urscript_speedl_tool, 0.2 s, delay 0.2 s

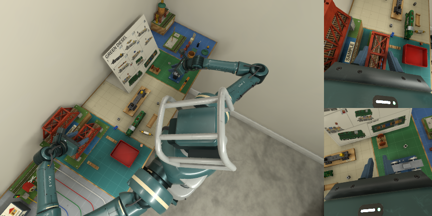R 159 910 701, -56 76 34, 52 0 85, 27. L -316 920 247, 34 73 59, 87 0 -49, 55. Base. Camera 1057, 10 90 42, 99 -11 0

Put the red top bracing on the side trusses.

speedl(in_tool([0.000, 0.000, 0.000, 0.00, 0.00, 0.00]), a=5) # right
rq_move(192) # right
speedl(in_tool([0.000, 0.000, 0.000, 0.00, 0.00, 0.00]), a=5) # left
rq_move(93) # left
set_base([0.000, 0.000, 0.00])
